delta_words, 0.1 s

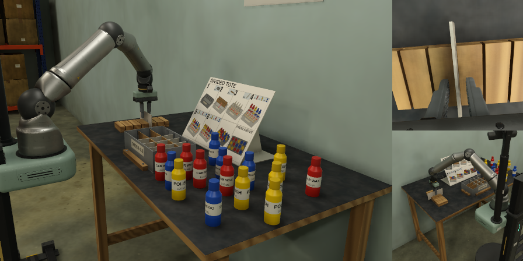R -245 422 1687, 0 100 0, -88 0 -48, 22. Base. Camera 482, 0 28 96, 100 -1 0

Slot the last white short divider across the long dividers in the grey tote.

R close 22
